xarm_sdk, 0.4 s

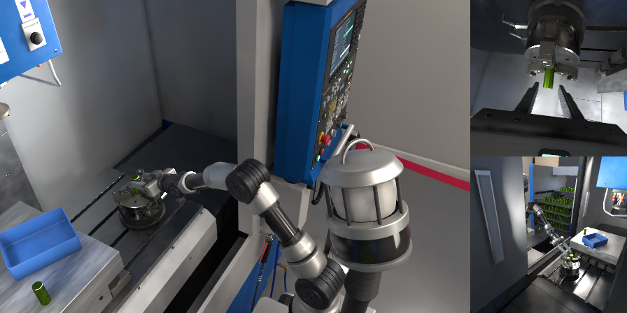R 802 -142 38, 88 -16 -44, 17 98 0, 51. Camera -105 697 1121, 38 -67 -64, -87 -49 -1
arm.set_servo_cartesian([802.0, -142.2, 38.4, -179.7, 63.8, 170.2])
arm.set_gripper_position(339)

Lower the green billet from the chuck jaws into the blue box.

arm.set_servo_cartesian([841.7, -150.1, 18.5, -180.2, 64.2, 169.5])
arm.set_gripper_position(309)
